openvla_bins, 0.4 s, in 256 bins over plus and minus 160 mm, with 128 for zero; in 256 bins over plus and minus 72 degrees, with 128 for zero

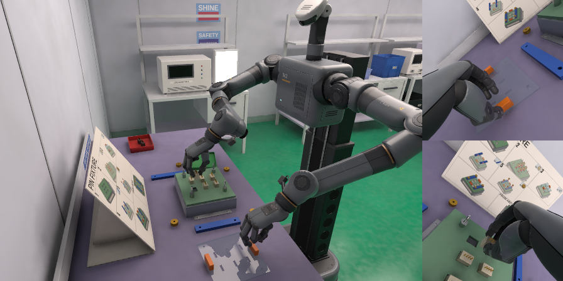R -55 118 1044, -6 90 43, -96 7 -28, 11, tips 17 33 123, 25 60 125, 6 61 124, -14 42 56. L 128 291 835, -13 91 39, 95 -1 33, 24, tips 17 -27 124, 25 -67 124, 6 -67 124, -13 -41 66. Camera 1521, 0 -90 -43

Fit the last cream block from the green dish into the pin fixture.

126 137 115 128 127 128 0 128 128 128 128 128 128 128 128 128 128 128 128 128 128 128 128 128 128 63 128 128 128 128 128 128 128 128 128 128 128 128
